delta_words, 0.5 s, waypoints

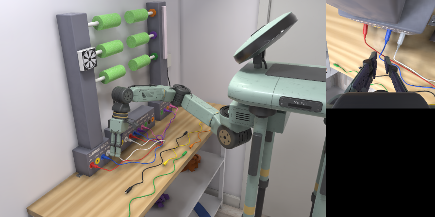R -219 659 1061, -15 95 -28, 26 31 92, 19. Base. Camera 753, -1 40 92, 100 3 0

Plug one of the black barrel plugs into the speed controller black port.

R right 32 down 2 near 62 tipaway 8 ccw 33 tipleft 1 B500500500
